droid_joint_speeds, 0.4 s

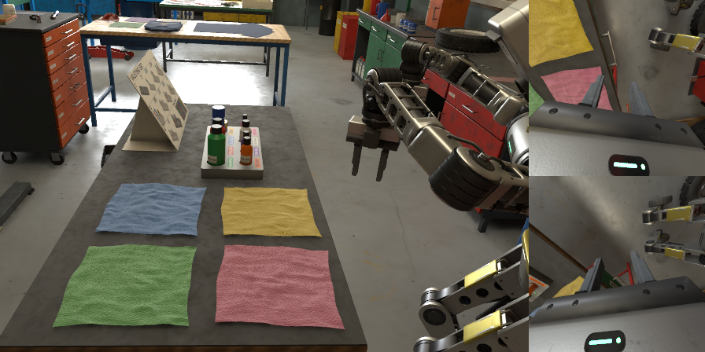R joints 111 41 -83 106 -69 105 -21, 389 -151 1034, 0 0 -100, -100 1 0, 48. L joints 114 51 -90 102 109 -105 -36, 413 229 1032, 0 0 -100, -100 1 0, 44. Torso joints 321. Base. Camera 302 1160 1474, 32 -83 -46, -92 -39 6

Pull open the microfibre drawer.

[0.00, 0.00, 0.00, 0.00, 0.00, 0.00, 0.00, 0.56, 0.00, 0.00, 0.00, 0.00, 0.00, 0.00, 0.00, 0.60, 0.000, -0.020, 0.000, 0.133]
